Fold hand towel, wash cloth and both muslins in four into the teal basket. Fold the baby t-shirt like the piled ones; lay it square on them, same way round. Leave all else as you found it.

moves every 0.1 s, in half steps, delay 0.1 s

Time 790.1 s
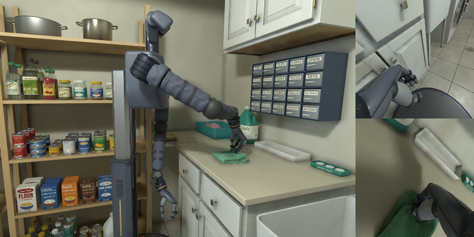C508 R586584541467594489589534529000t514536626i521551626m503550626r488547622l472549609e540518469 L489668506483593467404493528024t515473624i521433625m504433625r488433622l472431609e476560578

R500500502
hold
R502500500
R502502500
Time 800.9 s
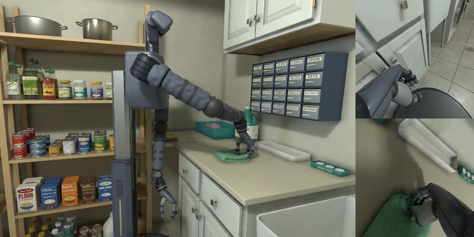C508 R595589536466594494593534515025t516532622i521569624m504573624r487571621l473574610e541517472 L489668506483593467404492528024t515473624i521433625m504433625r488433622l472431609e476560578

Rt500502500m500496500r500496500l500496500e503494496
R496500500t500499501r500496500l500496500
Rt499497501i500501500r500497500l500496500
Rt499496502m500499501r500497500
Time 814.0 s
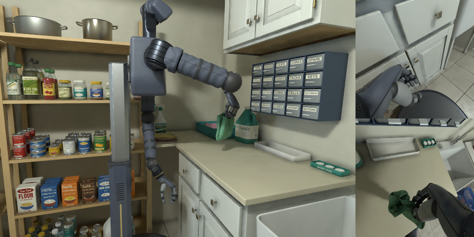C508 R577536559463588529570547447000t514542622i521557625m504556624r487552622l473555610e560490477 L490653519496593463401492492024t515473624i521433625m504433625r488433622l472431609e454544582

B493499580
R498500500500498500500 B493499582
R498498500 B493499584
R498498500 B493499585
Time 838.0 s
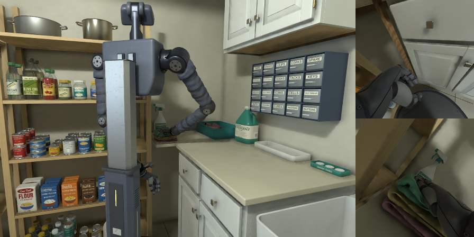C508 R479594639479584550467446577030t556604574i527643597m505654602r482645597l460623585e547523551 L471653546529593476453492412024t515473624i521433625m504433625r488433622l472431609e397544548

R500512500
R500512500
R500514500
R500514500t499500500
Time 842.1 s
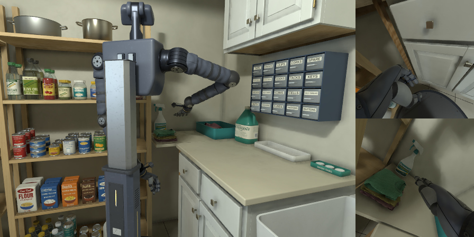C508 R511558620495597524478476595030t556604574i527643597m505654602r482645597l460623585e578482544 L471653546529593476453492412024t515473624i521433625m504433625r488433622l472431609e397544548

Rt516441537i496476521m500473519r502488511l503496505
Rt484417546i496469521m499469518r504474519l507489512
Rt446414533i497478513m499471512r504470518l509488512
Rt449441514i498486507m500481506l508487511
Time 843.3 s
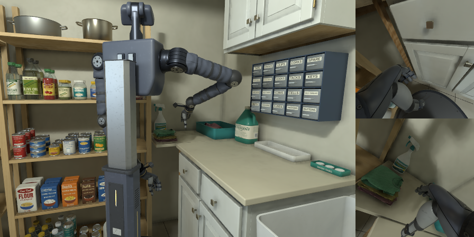C508 R516559616497597524486476596096t515488623i521605624m504607625r487607621l472604602e580482539 L471653546529593476453492412070t515495625i521410626m504410625r488410622l472408608e397544548

R542504465500518500500 Lt500512498m500487500
R543504460500520500500 Li500497499m500493499r500492500l499493496
R545502458500520500500
R545504458500520500500
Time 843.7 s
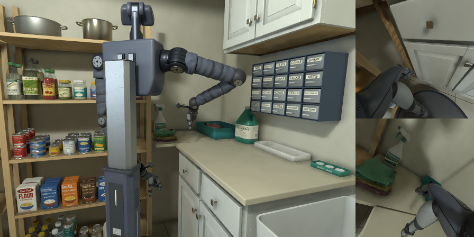C508 R526559608500597524499476597096t515488623i521605624m504607625r487607621l472604602e582481529 L471653546529593476453492412096t515512623i522397625m504394625r488394622l472397603e397544548

R543506458500522498500e505488463 Ll501500500
R541508459500524498500
R541508461500524500500 Ll500501501
R537510461500522500500 Ll499500500
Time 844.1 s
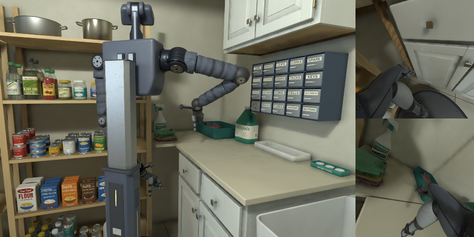C508 R535560599504597524515475596096t515488623i521605624m504607625r487607621l472604602e583479520 L471653546529593476453492412096t515512623i522395624m504394625r488393622l472396602e397544548

R535510461500522500500
R532510464498520500500
R526510469498518500500 Ll500498499
R518506482
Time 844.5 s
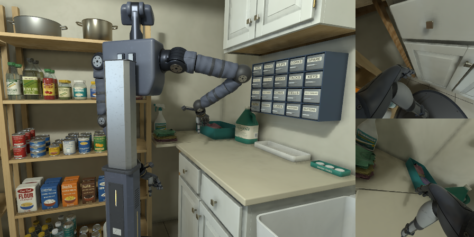C508 R543563591508597523530476592096t515488623i521605624m504607625r487607621l472604602e583478513 L471653546529593476453493412096t515512623i522395624m504394625r488393622l472398604e397544548

R505502493500504500500
hold
hold
hold
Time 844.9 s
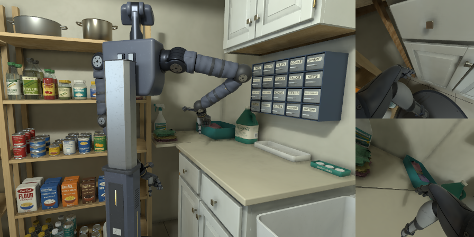C508 R545563589508597523534476591096t515488623i521605624m504607625r487607621l472604602e583477511 L471653546529593476453492412096t515512623i522395624m504394625r488393622l472396602e397544548

hold
hold
hold
hold
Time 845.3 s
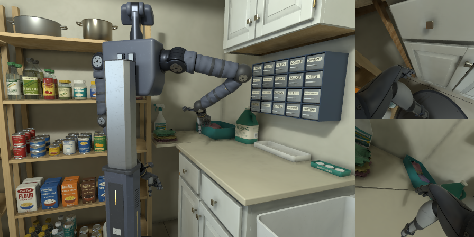C508 R545563589508597523534476591096t515488623i521605624m504607625r487607621l472604602e583477511 L471653546529593476453492412096t515512623i522395624m504394625r488393622l472396602e397544548

hold
hold
hold
hold
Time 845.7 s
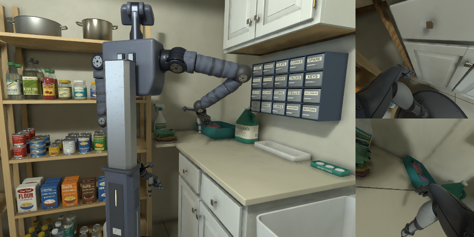C508 R545563589508597523534476591096t515488623i521605624m504607625r487607621l472604602e583477511 L471653546529593476453492412096t515512623i522395624m504394625r488393622l472396602e397544548

done
